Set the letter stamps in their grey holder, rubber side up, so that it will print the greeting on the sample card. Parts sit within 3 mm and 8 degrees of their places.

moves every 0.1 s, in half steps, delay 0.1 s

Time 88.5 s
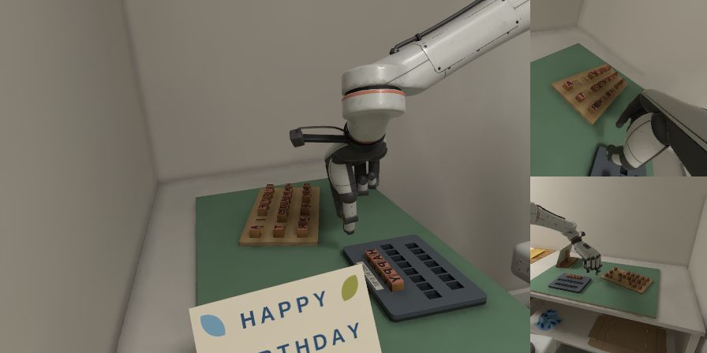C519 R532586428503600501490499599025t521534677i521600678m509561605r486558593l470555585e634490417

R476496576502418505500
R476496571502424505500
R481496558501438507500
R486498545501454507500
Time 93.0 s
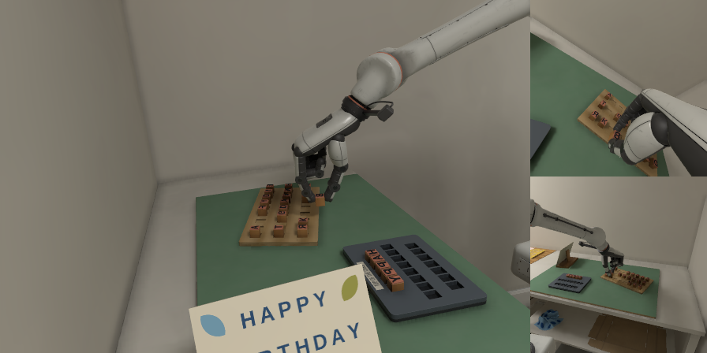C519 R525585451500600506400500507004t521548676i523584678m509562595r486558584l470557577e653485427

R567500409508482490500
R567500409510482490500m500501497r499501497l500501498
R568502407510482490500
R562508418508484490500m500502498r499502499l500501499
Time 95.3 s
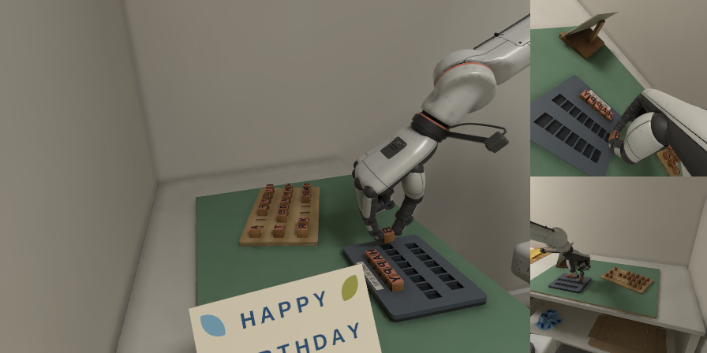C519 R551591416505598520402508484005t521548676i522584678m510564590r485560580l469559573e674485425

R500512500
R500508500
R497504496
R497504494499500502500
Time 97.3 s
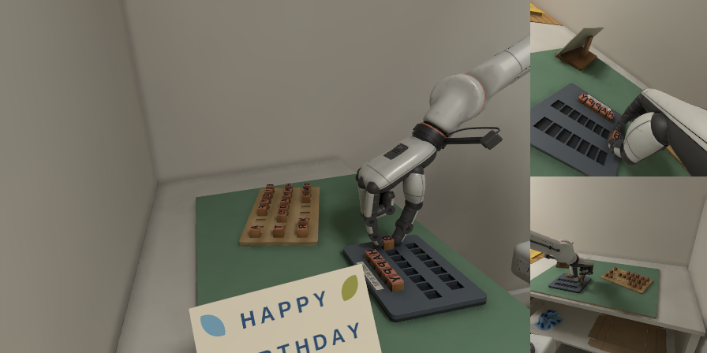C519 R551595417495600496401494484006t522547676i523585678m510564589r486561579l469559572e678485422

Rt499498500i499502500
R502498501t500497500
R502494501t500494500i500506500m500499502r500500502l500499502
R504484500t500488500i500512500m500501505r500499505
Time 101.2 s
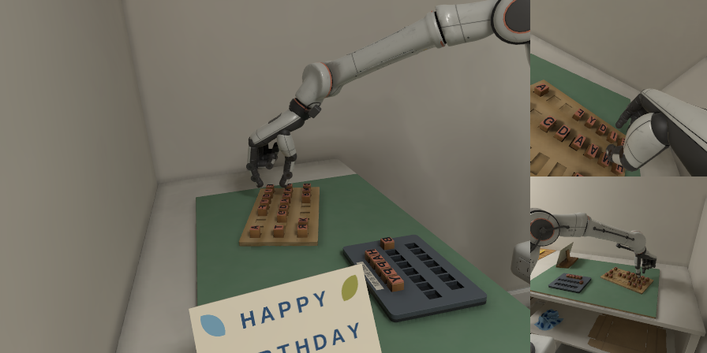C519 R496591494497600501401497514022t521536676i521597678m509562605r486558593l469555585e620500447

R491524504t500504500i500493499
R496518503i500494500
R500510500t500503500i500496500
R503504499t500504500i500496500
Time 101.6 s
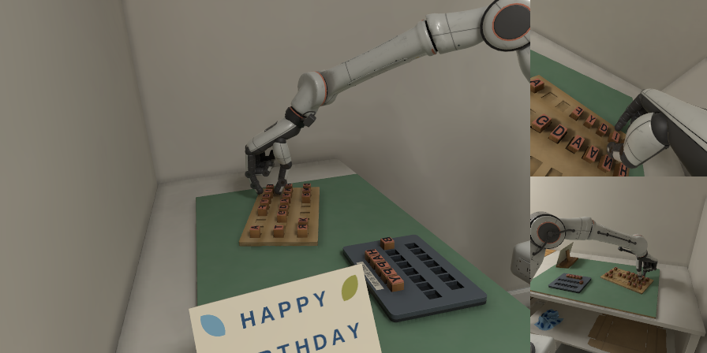C519 R494596495497600500401497514014t521540676i522589678m509562605r486558593l469555585e617502449

Rt500504500i501495500
Rt500504500i500496500
Rt500504500i501495500
Rt500504500i500498500
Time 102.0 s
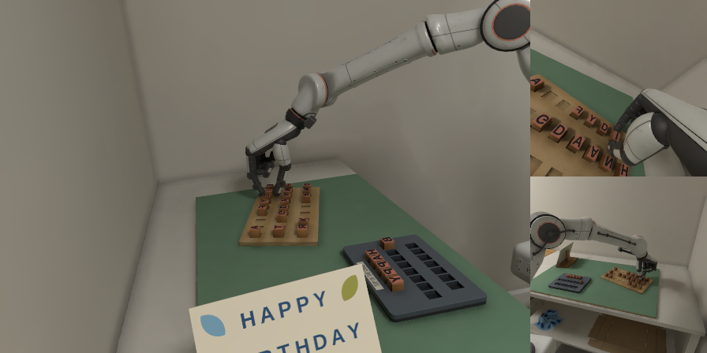C519 R494596495497600501401497514008t522544677i522585678m509562605r486558593l469555585e617502449

R503496499t500503499i500496499
R503490499t500509497i501489496m500500496r500500497l501501497
R503480499t502516495i503483494m500499495r500500496l501501496
R507462492t501518495i503483494r500500496
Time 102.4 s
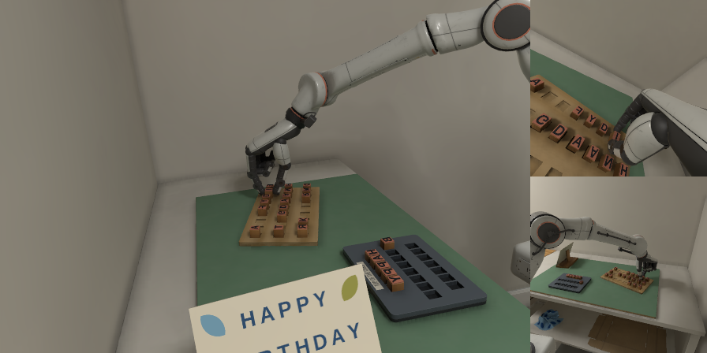C519 R494595495497600501401497514005t521546676i522583678m509562604r486558592l470556583e617502449

R514450483501498498500i503483494m500500495r500500496l501501496
R530454459504496497500t502518495m500500495r500500496
R545468436504492497500r500501496l501501497
R557484417505490496500m500500496r500501496l500501497
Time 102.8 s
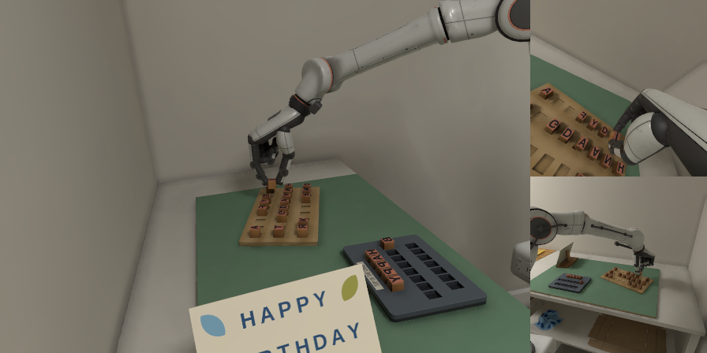C519 R498587489497600502401497512004t521546676i523583678m509562597r486558587l470557578e621498445

R561494415504490493500m500500496r500501496l500501497
R564498410504490493500
R560498412504492493500m500500496r499501496l500501497
R561500410506490494500
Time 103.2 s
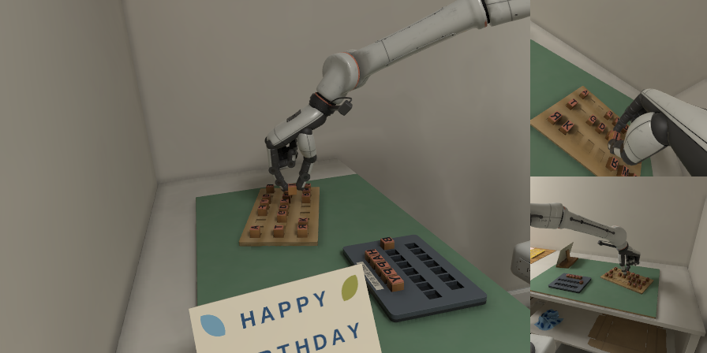C519 R511585471500600506400500505004t521547676i523583678m509562593r486559583l470558575e634491436

R562500413506490494500m500501497r499501497l500501498
R564500410504490493500m500502498r500502498
R563498411504490493500
R560498412504490493500
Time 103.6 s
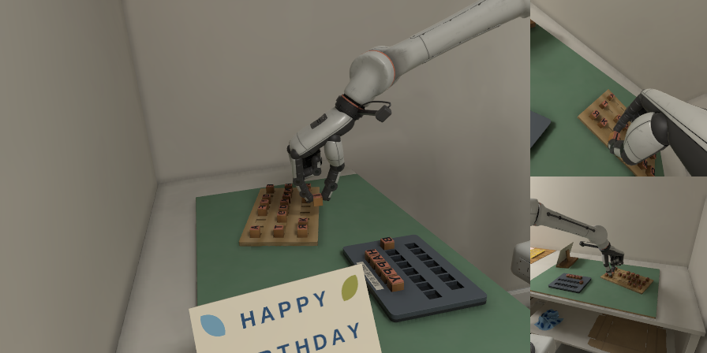C519 R522585454502599510400502499005t521546676i523583678m509563590r486560580l469559573e648486428

R561500410504490493500
R562500409504490493500
R564500410504490493500
R563500411504490493500
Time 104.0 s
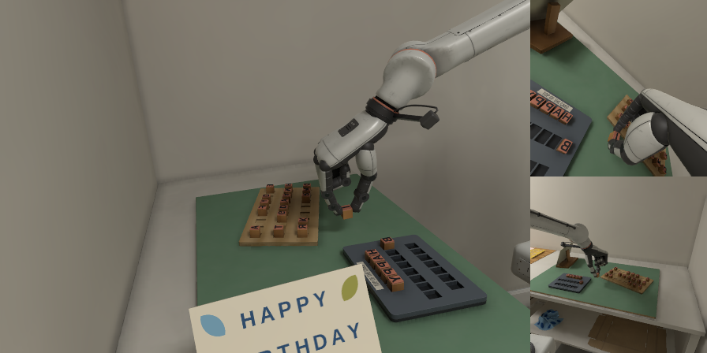C519 R537585433505599515401506492005t521547676i523583678m509564590r486561579l469560573e662484424

R560502412504490493500
R556506419503490495500
R548510430503492495500
R531512456
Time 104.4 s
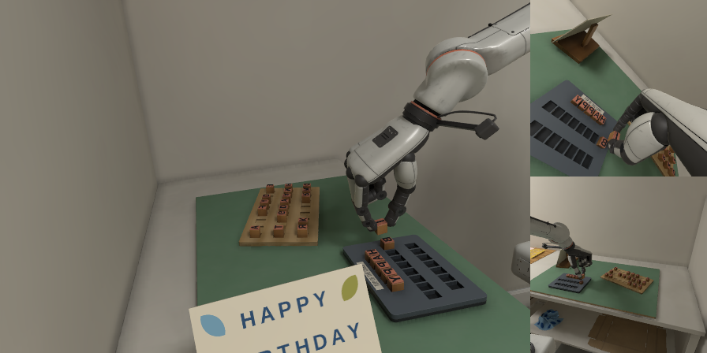C519 R549586416506598520402509485005t521547676i523583678m509564590r486561579l469560573e673485425

R514510478499498497500
R506506494
R501502498
hold
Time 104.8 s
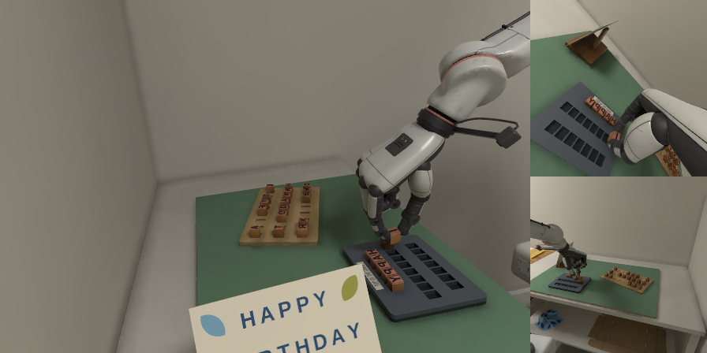C519 R552588411507598521402510484005t521547676i523583678m509564590r486561579l469560573e675485426

hold
hold
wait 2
R499500502
R498500503
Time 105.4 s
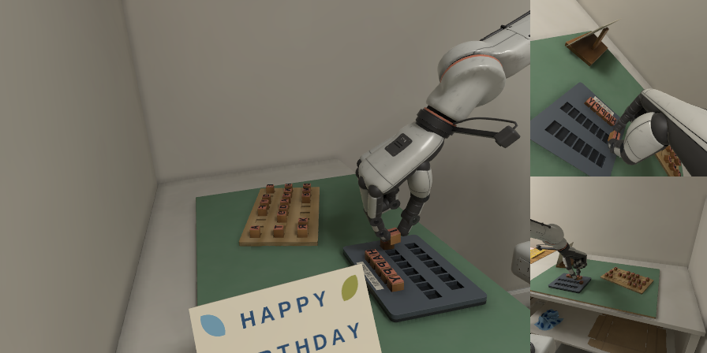C519 R552588411507598520402510484004t522548676i523582678m509564590r486561579l469560573e674485425

hold
hold
hold
R502512501503502502500
R503524499505504503500
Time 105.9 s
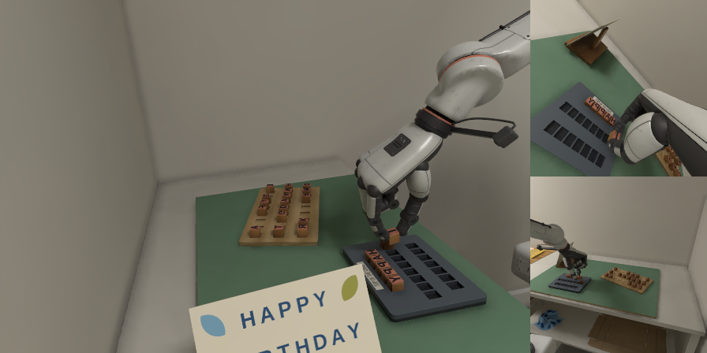C519 R552588411507598520402510484004t522548676i523582678m509564590r486561579l469560573e674485425

R501524498
R500516500
R502512501
R500510500
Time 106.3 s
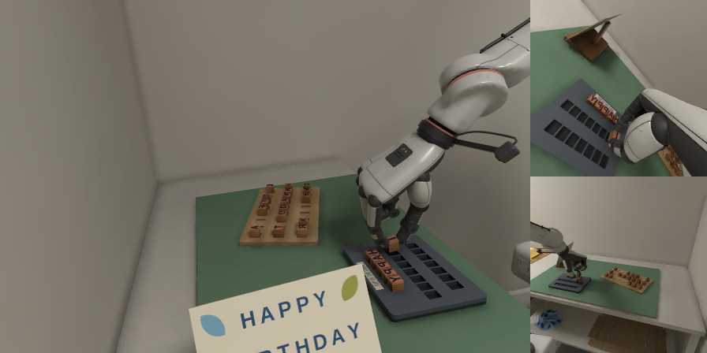C519 R552593411506597522402510486003t522548676i523582677m509564590r486561579l469560573e672485425

R497506496
R496502495497500501500
R499502502487500507500t503516495m500500499
R502502508475500511500
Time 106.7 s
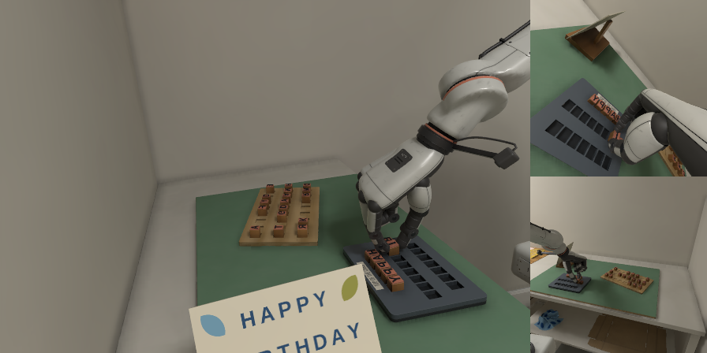C519 R551594411506597522402510486003t522548676i523582677m509564589r486561579l469560573e671485425

R502504513473500512500
R502504513475502509500
R502504513478502506500i502486495
R500502512483502506500
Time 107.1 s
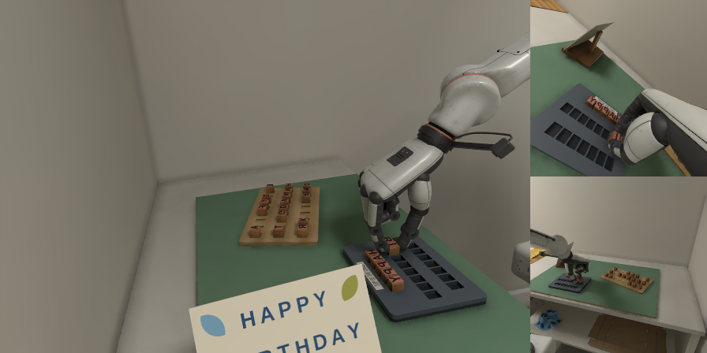C519 R552595411499600504401500485005t522547676i523581677m509564589r486561579l469560573e677485424

R501500507
R501498503499500502500
hold
hold
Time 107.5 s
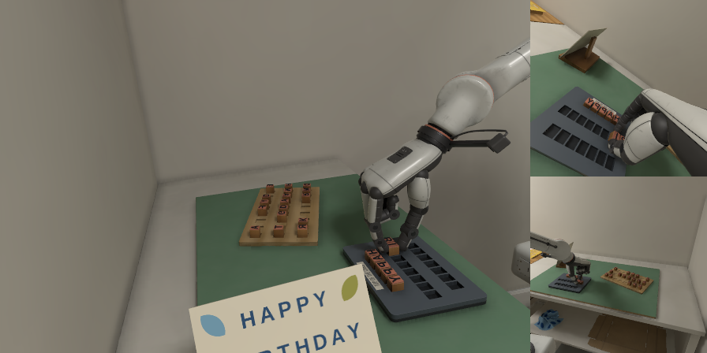C519 R552595412497600497401496486005t522547676i523583678m509564589r486561579l469560573e678486424

R502500501t502516495i502485495
R502502501t501507498i501493498
R502500501t500499500i500501500
Rt500499500
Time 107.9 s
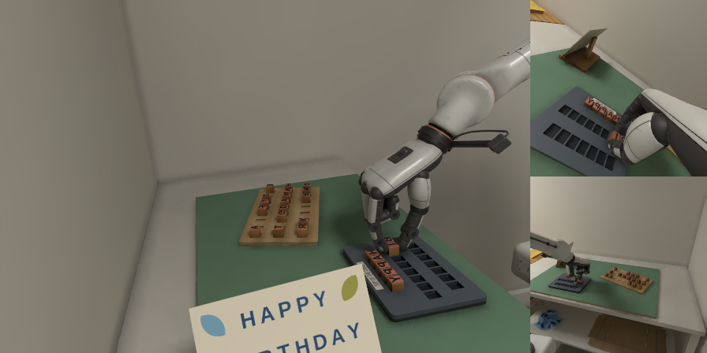C519 R552595412496600497401496485006t522546676i522583678m509564589r486561579l469560573e678486424

R502498501t500498500i500501500
R502494501t500498500i500502500
R503484502t500496500i499503500
R505472503t500491500i499511500m500498507r500498506l501497504
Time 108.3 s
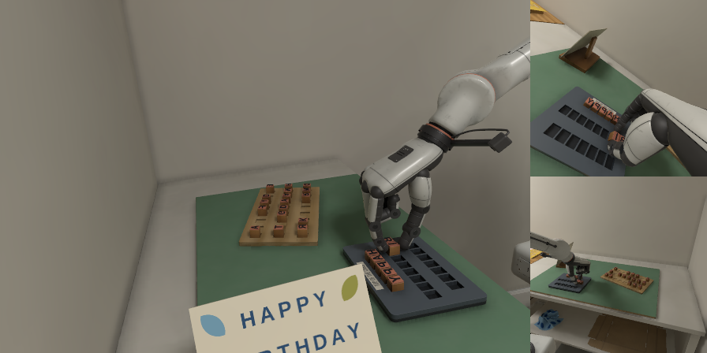C519 R552595412497600497401496485009t522544676i523585678m509564589r486561579l469560573e679486424

R497472505500502500500t500491500i499512500m500499506r500498505l500498504
R482478513500504500500m500499511r500497510l501497508
R456478526501510498500m499500506l500499505
R434472541501514498500m499501506r500500505
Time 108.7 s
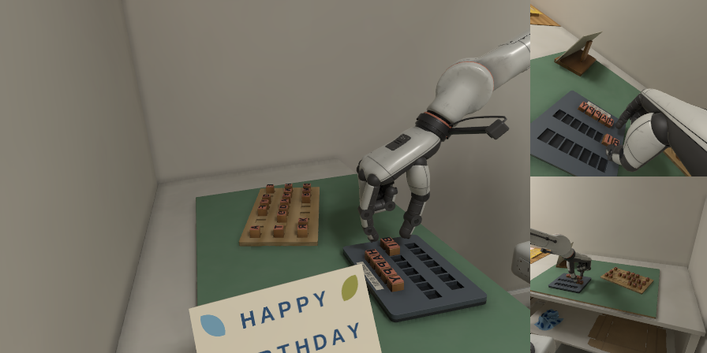C519 R550589414496600498401496488024t522534676i522598678m509562598r486558587l469556579e680486423

R418480553502518501500m500500503r500500503l500500502
R412490556502520501500m500500503r500500503l501499503
R410498555502520501500m500500503l501499503
R413500554503518502500m500500503r500500502l501500502
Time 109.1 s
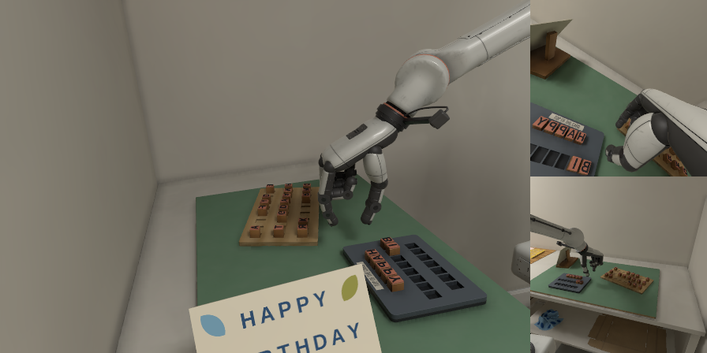C519 R532586425498600498400498501025t522534676i522599678m509562602r486557592l469555583e665484424

R422508550503518502500m500500503
R434514541503516504500l500500501
R458516527503510504500
R481512514
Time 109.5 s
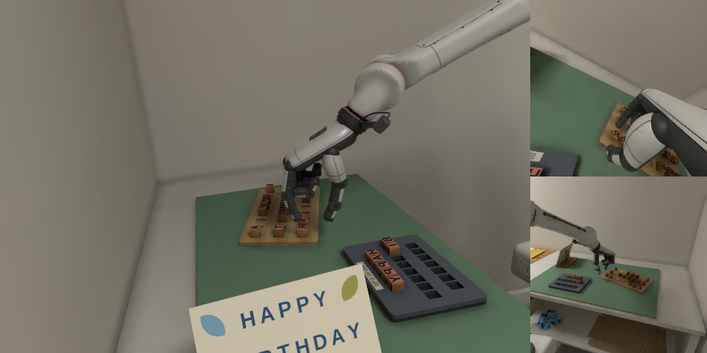C519 R516588435498600499401498513025t522534676i522599678m509562605r486557593l470555584e648486425

R497504505503502504500
hold
R503498499
hold
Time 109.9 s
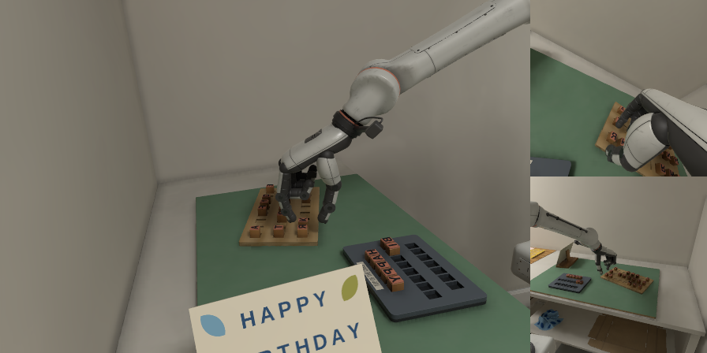C519 R515589437497600500401497514025t522534676i522599678m509562605r486557593l469555585e645487426

hold
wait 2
R493508505t500502500i500497500
R485520510t500504500i500495500
R485526510t500504500
